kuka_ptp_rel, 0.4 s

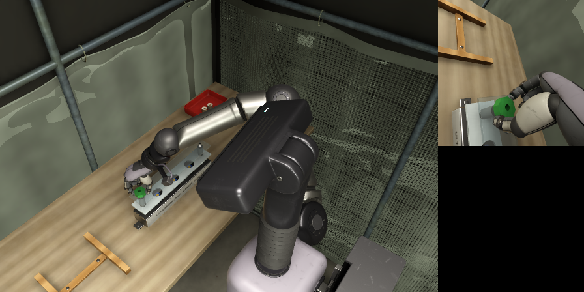R joints 141 37 44 111 -68 -34 19, 492 -38 130, -1 0 -100, 76 65 -1, 14, tips 11 21 104, 13 58 105, 6 37 56, -9 34 50. Torso joints 714. Base. Camera -101 347 977, 44 -55 -71, -79 -62 -1

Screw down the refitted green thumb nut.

PTP_REL {A1 9.40, A2 -23.75, A3 -6.83, A4 0.07, A5 -0.71, A6 -8.42, A7 54.15}
GRIP(0.4)
SET_middle({middle_x 0.0, middle_y 0.1, middle_z -1.4})
SET_ring({ring_x 0.0, ring_y 0.5, ring_z -1.0})
